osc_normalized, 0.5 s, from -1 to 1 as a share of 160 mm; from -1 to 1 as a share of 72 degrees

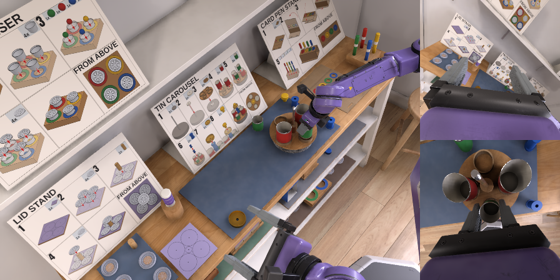R 416 -394 112, 29 -18 -94, -55 -84 0, 41. L 518 183 478, 83 -49 -26, -35 -83 44, 94. Camera 423 466 1173, 24 -57 -79, -97 -20 -15

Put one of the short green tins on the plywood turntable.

[-0.003, 0.002, -0.075, 0.000, 0.000, 0.000, 0.31, 0.000, -0.001, 0.000, 0.000, 0.000, 0.000, -1.00]
